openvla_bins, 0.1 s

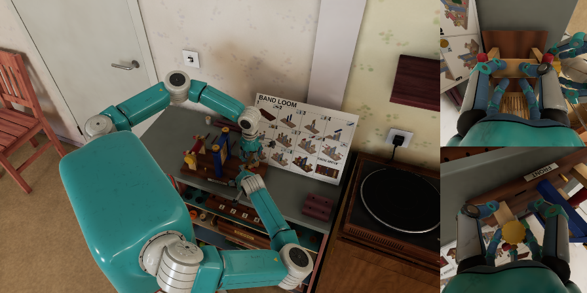R 90 132 1300, -10 -1 99, -22 -97 -4, 61, tips 0 -39 123, 38 0 123, 0 35 123, -35 0 123. L 125 45 1330, 9 69 72, 40 64 -66, 28, tips 0 21 123, 25 0 125, 0 -20 123, -22 0 124. Base. Camera 1125, -8 -69 -72

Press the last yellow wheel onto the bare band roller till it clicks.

128 128 128 128 128 128 111 128 128 128 128 128 128 128 130 129 126 128 128 128 128 128 128 128 128 49 128 128 128 127 128 128 128 128 128 128 128 128 128 128 128
